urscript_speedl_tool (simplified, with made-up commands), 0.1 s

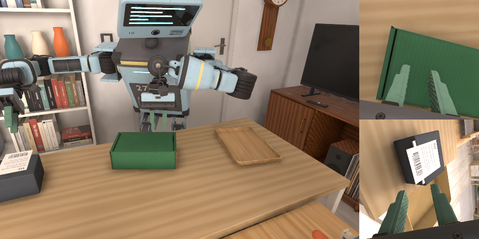R -561 353 666, 30 62 -72, 24 -78 -57, 34. L -69 361 692, 1 97 -25, -100 0 -5, 28. Base. Camera 494, 1 43 90, 100 -2 0

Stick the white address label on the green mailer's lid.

right: speedl(in_tool([0.036, -0.051, 0.140, -0.68, -0.03, -0.04]), a=5)
right: rq_move(169)
left: speedl(in_tool([0.000, 0.000, 0.000, 0.00, 0.00, 0.00]), a=5)
left: rq_move(190)
set_base([0.000, 0.000, 0.00])
